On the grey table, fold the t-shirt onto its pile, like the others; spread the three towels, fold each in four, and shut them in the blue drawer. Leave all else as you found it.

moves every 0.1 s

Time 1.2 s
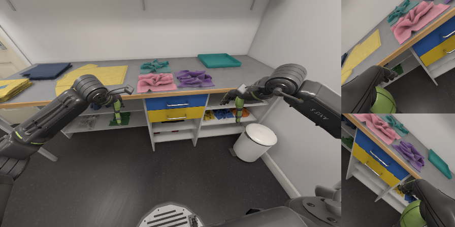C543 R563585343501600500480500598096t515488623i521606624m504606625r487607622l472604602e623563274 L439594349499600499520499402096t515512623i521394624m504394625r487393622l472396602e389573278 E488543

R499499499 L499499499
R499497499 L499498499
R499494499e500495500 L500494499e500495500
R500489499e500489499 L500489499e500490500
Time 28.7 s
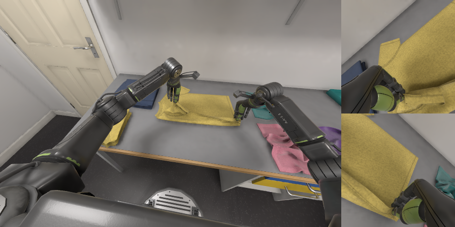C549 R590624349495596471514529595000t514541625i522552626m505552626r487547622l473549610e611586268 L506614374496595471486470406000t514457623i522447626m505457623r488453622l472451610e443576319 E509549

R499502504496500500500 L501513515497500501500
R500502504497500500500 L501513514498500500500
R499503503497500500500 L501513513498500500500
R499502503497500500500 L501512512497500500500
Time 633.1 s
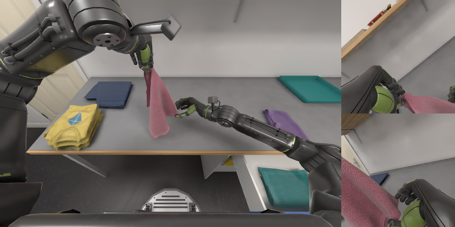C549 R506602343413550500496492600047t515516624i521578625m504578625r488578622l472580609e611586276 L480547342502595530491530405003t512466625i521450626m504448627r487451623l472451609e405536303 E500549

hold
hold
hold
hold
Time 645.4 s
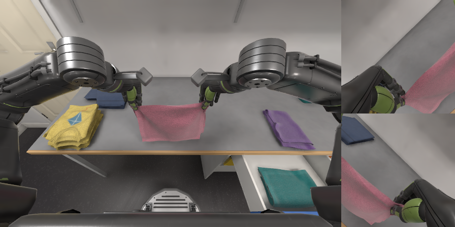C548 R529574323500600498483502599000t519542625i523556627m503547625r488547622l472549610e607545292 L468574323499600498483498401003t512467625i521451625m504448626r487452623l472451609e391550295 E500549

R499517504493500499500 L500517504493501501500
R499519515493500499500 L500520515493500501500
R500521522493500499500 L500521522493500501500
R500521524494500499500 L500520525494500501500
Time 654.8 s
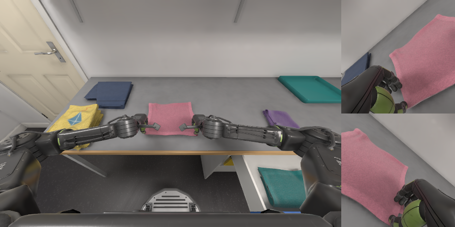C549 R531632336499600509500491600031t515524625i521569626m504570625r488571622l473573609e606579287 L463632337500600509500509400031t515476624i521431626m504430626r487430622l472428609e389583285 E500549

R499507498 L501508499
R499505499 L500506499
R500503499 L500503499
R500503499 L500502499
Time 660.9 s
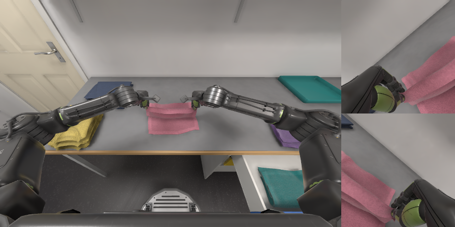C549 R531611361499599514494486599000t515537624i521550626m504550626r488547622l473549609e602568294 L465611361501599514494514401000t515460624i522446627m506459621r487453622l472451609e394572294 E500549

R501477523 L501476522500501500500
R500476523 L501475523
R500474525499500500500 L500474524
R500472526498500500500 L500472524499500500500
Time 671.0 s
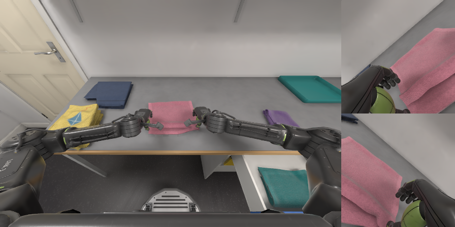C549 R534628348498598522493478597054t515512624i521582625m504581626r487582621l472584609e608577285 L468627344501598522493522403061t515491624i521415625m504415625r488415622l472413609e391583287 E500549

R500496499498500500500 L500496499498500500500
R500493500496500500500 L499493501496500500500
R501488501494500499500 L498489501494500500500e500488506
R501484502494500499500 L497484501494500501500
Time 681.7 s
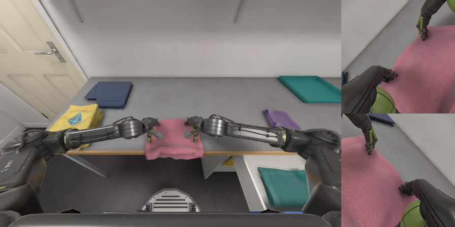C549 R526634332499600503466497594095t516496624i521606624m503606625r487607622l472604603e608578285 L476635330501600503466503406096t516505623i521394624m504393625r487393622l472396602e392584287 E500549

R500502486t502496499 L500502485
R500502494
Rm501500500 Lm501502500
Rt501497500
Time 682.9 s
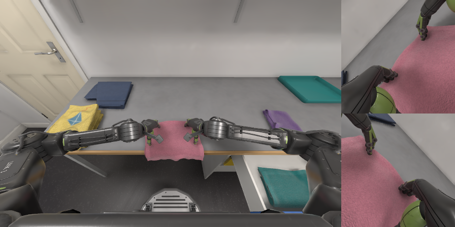C549 R526634330499600502466497594096t516495624i521606624m504606625r487607622l472604603e609579284 L476635328501600502466503406096t516505624i521394624m504394626r487393622l472396602e391584286 E500549

hold
Lt501503499m499500500
hold
hold
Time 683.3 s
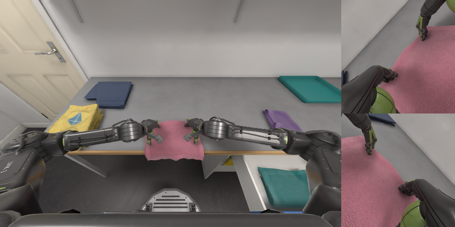C548 R526634330499600502466497594096t516495624i521606624m504606625r487607622l472604603e609579284 L476635328501600502466503406096t516505623i521394624m504394626r487393622l472396602e391584286 E500549

Lt501502500
hold
hold
hold
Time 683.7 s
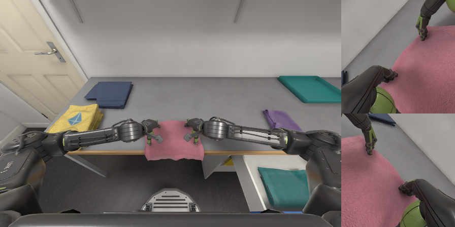C548 R526634330499600502466497594096t516495623i521606624m504606625r487607622l472604603e608579284 L476635328501600502466503406096t516505624i521394624m504394626r487393622l472396602e391584286 E500549

hold
Lt501503499m500500499
hold
hold
Lt501502500
hold
hold
Lm500500501
hold
hold
Lm501500500
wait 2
Rt500498500 Lt501503499
hold
R500502498
R500502499t500497499 L500502499500500500500
R500502500499500500500 L500501501499500501500m500501500
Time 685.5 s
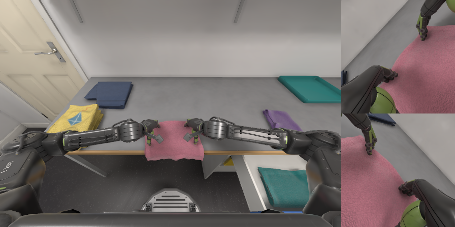C548 R526634330499600502466497594096t516495624i521606624m504606625r487607622l472604603e608579284 L476635328501600502466502406096t516506623i521394624m504394625r487393622l472396602e391584286 E500549

R500502502 L500501503
R500502504499500499500t500498500m500501501 L499501505t501502500
R500501507 L499501506499500500500m499499500
R500501510i500499500 L499501509
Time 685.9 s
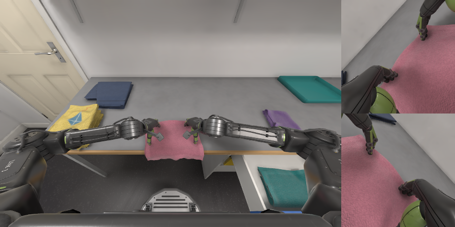C548 R526635332500600501466499594096t517491623i521606624m504604626r487607622l472604603e607579286 L476635330500600501466501406096t518510622i521394624m505395625r487394622l472396602e392584288 E500549

R501502512t499501500 L500501513t499498500r500499499
R501502515m499504499 L500501516t498497501
R501501518t498502500i500501500e496495507 L499501518m499498501
R500501521 L499501520t498498501e504495507
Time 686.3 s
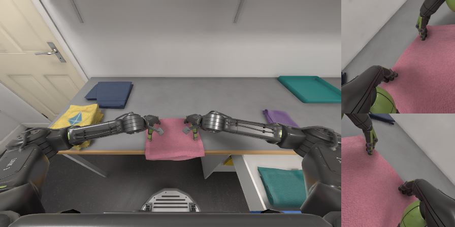C548 R526635338500600501466499594096t516490623i521606624m504605626r487607622l472604603e606578288 L476635336500600501466500406096t517510623i521394624m504395625r487393621l472396602e393583290 E500549

R500501522m499504499 L499501522500500500500m499497500
R500501523 L499501524t498498500
R500501525 L499501525
R501501526 L499500525
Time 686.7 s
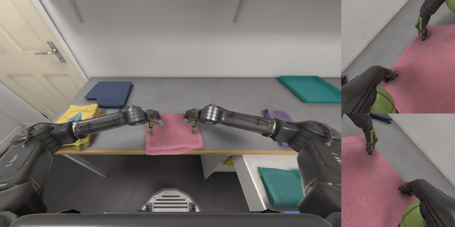C548 R526635348500600501466499594096t515491623i521606624m504607625r487607622l472604603e603577292 L476635346500600501465501406096t515510622i521394624m504394626r487393621l472396602e396581293 E500549

R501500525 L500500525m499497499
R500500524 L500500524
R500501522i500499500m500502500 L499500522
R500500519t500502500 L499500519m500497500
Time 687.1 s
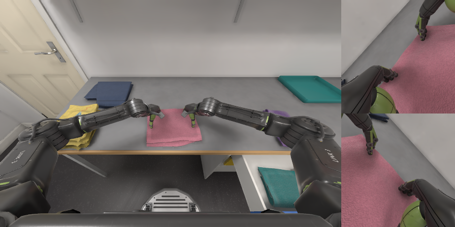C548 R526635358500600501466499594096t515491623i521606624m504607625r487607622l472604603e599576295 L476635356500600500465500406096t515509622i521394624m503393625r487393621l472396602e400581296 E500549

R501500511 L499500511t500498500
Rt501502501 Lr500501501
Rt501500501 Lm500498500
Ri500499500 Lt500498501
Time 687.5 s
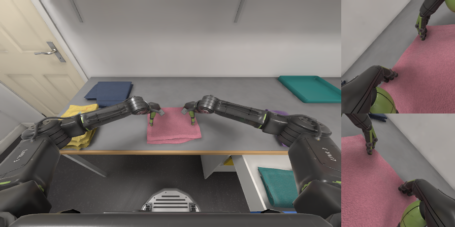C548 R526634360500600501466499594096t515492623i521605624m504607625r487607622l472604603e598576296 L476635358500600500465500406096t515509622i521394624m504393625r487393622l472396602e401580296 E500549

Rt500501500
Ri500501500 Lm500499500
hold
Rm499501500 Lt501499500r500500499
hold
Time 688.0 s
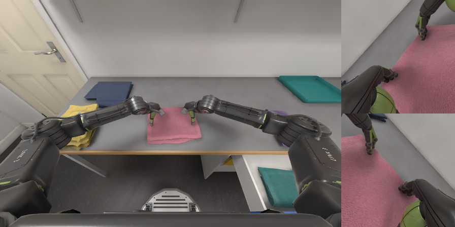C548 R526634360500600501466499594096t515492623i521606624m504607625r487607622l472604603e598576295 L476635358500600501465500406096t515509623i521394624m504393625r487393621l472396602e401581296 E500549

R500499500 L500498500
R500496500 L500495500
R500491499t501501500e501493501 L500491500e498493502
R500486499 L500486499t500500501m500500499r500500501
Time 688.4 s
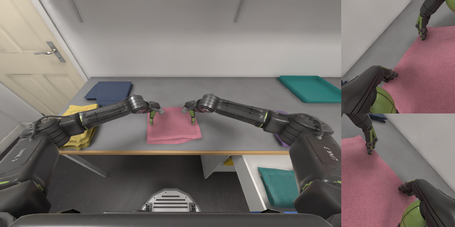C549 R526632360500600501466499594096t516492623i521606624m503608625r487607622l472604603e598575295 L476633358500600500466500406096t516508623i521394624m504392625r487393621l472396602e400579296 E500549

R500481498t500497501m500499500 L500480497t500503501m500501500
R500476496m501499500 L500476496t499504500
R500474495t499496500 L500474496
R500475496 L500475496m500501500
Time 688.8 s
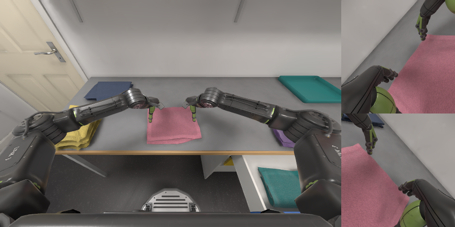C549 R526622359500600501466499594096t515488623i521606624m504607625r487607622l472604603e600571296 L476623357500600501466501406096t515512623i521394624m504393625r487393622l472396602e399575297 E500549

R500482497 L500481497
R500491498 L500491498
hold
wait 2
L500499499
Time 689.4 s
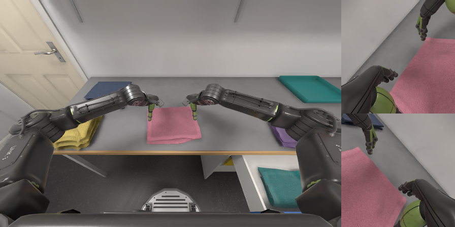C549 R526619359500600501466499594096t515488623i521606624m504607625r487607622l472604603e600569296 L476619357500600500466500406096t515512623i521394624m504394625r487393622l472396602e399573297 E500549

hold
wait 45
R498498503500495500500t500502501i500497501m500497500r500498500l500498501 L501499495500504500500t500496501i500504501m500503500r500502500l500502501
R496498506500491500500t500512501i500483501m500487500r500488500l500490505 L503499490500508500500t500484501i500515501m500512500r500512500l500509505
R494498507500489500500t500511501i500484501l500490505 L504499487500511500500i500515501m500512500l500510505
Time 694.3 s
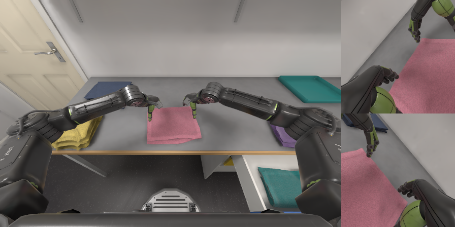C549 R525619360500600500458500591087t515495624i521595626m504599625r487599622l472597606e600568296 L476619354500600500458500409085t515502625i521405626m504401625r488401622l473403606e398573297 E500549

R493499508500487500500t500513500i500488500m500488500r500489500l500489504 L505499486500512500500t500487500i500511500m500512500r500510499l500511504
R492499509501486501500t500512500i500489500m500488500r500489500l500489502e494494506 L506499486500512500500t500495500i500509500m500512500r500511500l500508502
R492499508501485501500t500513500i500494500m500488500r500488500l500493501e493496506 L508499485500514500500t500494500i500504500m500506500r500511500l500504501e496496498
R491500508500484500500t500507500i500495500m500490500r500489500l500495500 L509499484500515500500i500504500m500505500r500505500l500503500e497495499
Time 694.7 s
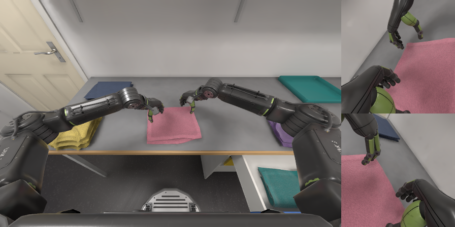C549 R521619365499600500439499579059t515510624i521583625m504584625r487585622l473585609e597567298 L479619348500600500440500420064t515492624i521415626m504413625r488414622l473412609e396572295 E500549

R489500509500483500500t500505500i500497500m500495500r500495500 L510499484500515500500t500495500i500501500m500501500r500503500
R488500509500483500500t500504500i500496500m499500500r500497500 L511500484500516500500t501484499i500508500m500504500
R487500508500482500500t501516498i500490499m500497499r500499500 L512500484500516500500t500495500i500503500m500502500r500502500
R486501507501481500500t500504500i500498500m500498500 L514501483500516500500t500503500i500500499m500502500
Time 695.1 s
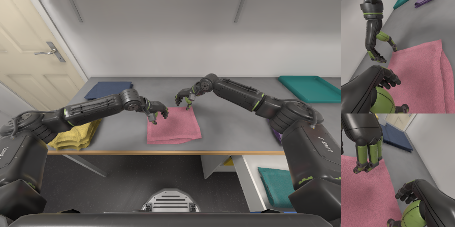C549 R516620369499600499420500560043t516520624i521576625m504580625r487581622l473583609e591568302 L485620341500600500423500436050t515482624i521419626m504416625r488416622l473414609e396572295 E500549

R484502507501481500500t499497500i500502500m500499500 L517502483500517499500i500497500
R480505507501482500500t499492501 L521504482500516499500
R477507507501482500500 L524507482500516499500
R478509507501482500500 L524509483500516499500
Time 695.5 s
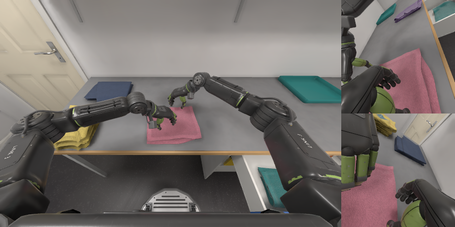C549 R507623372499600500406499535051t515514624i521580625m504580625r487581622l473583609e579571307 L494623334501600500409501458058t515490624i521417626m504416625r488416622l473414609e399573297 E500549

R479509506501482500500 L523510485501515499500
R482509504500482500500 L519509488501515499500
R487508502500484500500 L514508491500514500500
R492508500501489501500 L508507494500509500500e507501504
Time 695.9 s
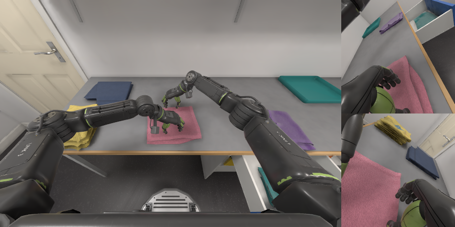C549 R500627374499600499401499511052t515513624i521580625m504580625r487581622l473583609e562573310 L502627329502600500402502478058t515490624i521417626m504417625r488416622l473414609e405576300 E500549

R496507499501494500500 L505507496500505499500e503501502
R499506499 L502506498
R500504500500499500500 L501505498
R500504500 L500505499
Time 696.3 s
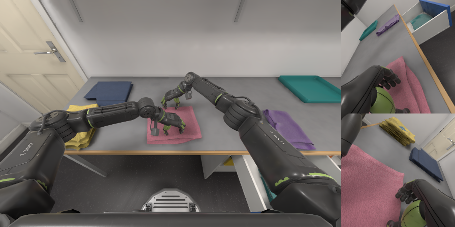C549 R499630375498600499400499507052t515513624i521580625m504580625r487581622l473583609e558573311 L502630328503600500402503481058t515490624i521417626m504417625r488416622l473414609e406577300 E500549

R499504499 L500504499
L501502499
hold
hold
hold
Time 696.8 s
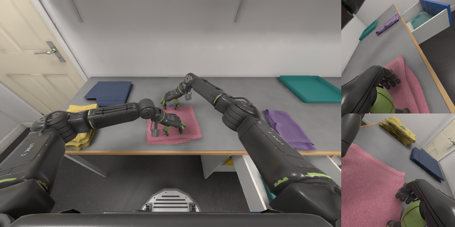C549 R498631375498600499400499507052t515513624i521580625m504580625r487581622l473583609e557574311 L502631328503600500402503481058t515490624i521417626m504417625r488416622l473414609e406577300 E500549

hold
L500499499
R502498498
hold
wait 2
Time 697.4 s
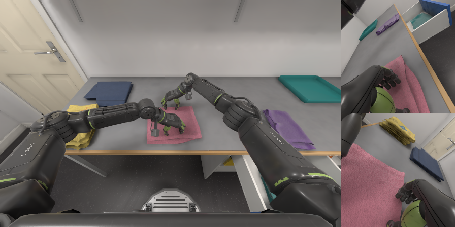C549 R499631375498600499400499507052t515513624i521580625m504580625r487581622l473583609e557574311 L502631328503600500402503481058t515490624i521417626m504417625r488416622l473414609e406577300 E500549

R500501499 L500502499
R500504499 L500505499
R500505498 L500506499
R500505498 L501505499
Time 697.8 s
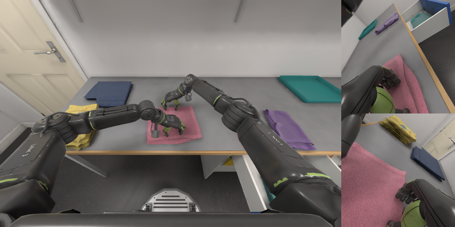C549 R499633375498600499400499507052t515513624i521580625m504580625r487581622l473583609e556575310 L502633328503600500402503481058t515490624i521417626m504417625r488416622l473414609e406578300 E500549

R500505498 L501505499
R501505498 L500505499
hold
L500502499
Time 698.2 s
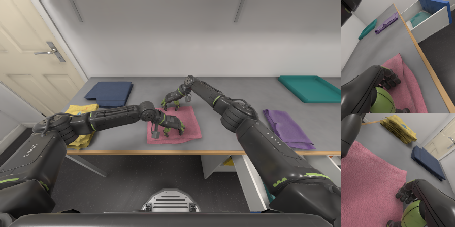C549 R499634375498600500400498507052t515513624i521580625m504580625r487581622l473583609e556575311 L502634329503600501402503481059t515490624i521417626m504417625r488416622l473414609e407579300 E500549

hold
R500502499500500500500
Rt501500500
R501502498
hold
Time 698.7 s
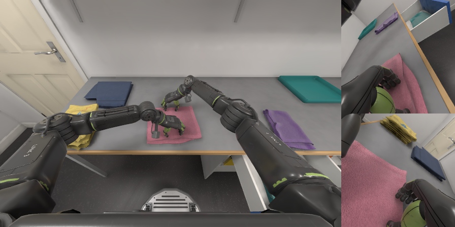C549 R499634375498600500400498507052t515513624i521580625m504580625r487581622l473583609e555575311 L502634329503600500402503481059t515490624i521417626m504417625r488416622l473414609e407579300 E500549

Ri500501501 Li500499499m500499500
Rt500505500i500496501m500496501r500495500l500495500 Lt500494500i500504499m500505500r500505500l500506500
Ri500495500 Li500505500
Ri500494499m500495500r500495500l500495500 L500503499i500505500r500505500l500506500
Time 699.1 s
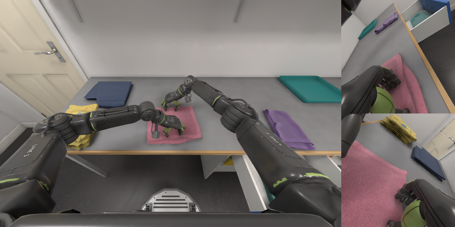C549 R499634375498600500400498507048t515514624i521577626m504578626r487577622l473578609e556575311 L502634329502600500402503481054t515489624i521420625m504420625r488420622l473420609e407579300 E500549

Rt500505500i500494499m500494499r500495500l500495500 Li500505500m500505500r500505500l500506500
Ri500495500m500494500r500495500l500495500 Li500505500m500505500r500505500l500506500
Ri500496500m500495500r500494500l500495500 Lt500499500m500505500r500505500l500506500
Rt501500500i500495500m500495500r500494500l500495500 Li500504500m500505500r500505500l500506500
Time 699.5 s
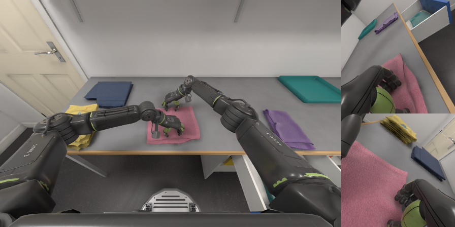C548 R499634375498600500400498507042t515515625i521573625m504572626r487570622l473573609e556575311 L502634329502600501402503481051t515490624i521424625m504424625r488426622l473427609e407579300 E500549

Ri500495500m500494500r500494500l500495500 Li500505500m500505500r500505500l500505500
Ri500495500r500494500l500495500 Lt500499500m500505500r500505500l500505500
Rt500501500i500495500m500495500r500494500l500495500 Li500504500m500505500r500505500l500505500
Ri500494500m500494500r500494500l500495500 Li500505500m500505500r500505500l500505500
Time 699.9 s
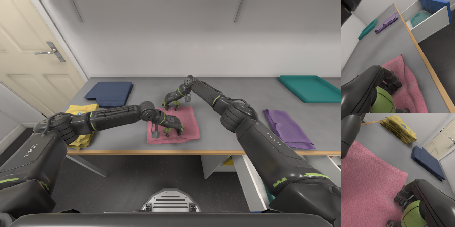C549 R499634375498600500400498507038t515514625i521568626m504567626r487563622l473566609e556575311 L503634329503600501402503481047t515490624i521428625m504429626r488432622l472433609e407579300 E500549

Ri500494500m500494500r500494500l500495500 Lm500506500r500505500l500505500
Ri500493500m500494500r500494500l500495500 Li500505500m500506500r500505500l500504500
Ri500493500m500493500r500494500l500495500 Li500505500m500506499r500506500l500505500
Ri500492499m500493499r500494500l500495500 Li500505500m500506499r500506500l500504500
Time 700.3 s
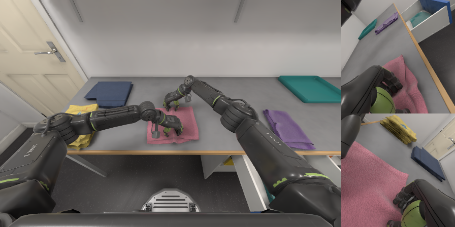C549 R498634375498600500400498507032t515514625i521562626m504561626r487555622l473560609e555575311 L503634329503600501402503481041t515490624i521434626m504435626r488439622l472439609e407579300 E500549

Ri500492499m500493499r500494500l500495500 Li500505500m500506499r500506500l500505500
Ri500492499m500493499r500494499l500495500 Li500506500m500505500r500506500l500505500
Ri500494500m500494500r500494499l500495500 Li500506500m500505500r500506500l500505500
Ri500493500m500494500l500495500 Li500506500m500505500r500506500l500505500
